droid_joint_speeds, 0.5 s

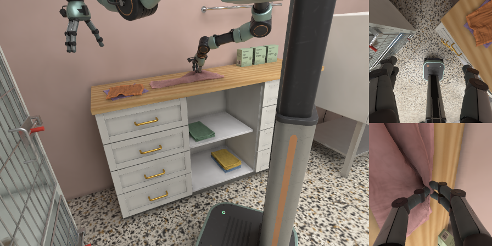R joints -9 40 85 2 -51 60, 468 -607 938, 45 -52 -73, 53 -50 68, 0, tips 0 -9 146, 12 5 148, -12 6 148. L joints 57 -16 58 -10 -116 100, 639 92 1182, 0 0 -100, 0 -100 0, 126, tips 0 75 145, 12 -74 147, -12 -74 147. Torso joints 901. Camera -54 730 1249, 39 -81 -44, -91 -40 -7

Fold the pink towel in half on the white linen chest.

[0.00, -0.18, -0.23, -0.68, 0.35, 0.41, 1.00, 0.000, 0.000, 0.000, 0.000, 0.000, 0.000, 0.000, 0.000, 0.000, 0.00, 0.00, 0.00, 0.00, 0.00, 0.00, 0.00, 0.000, 0.000, 0.000, 0.000, 0.000, 0.000, 0.000, 0.000, 0.000, 0.000]
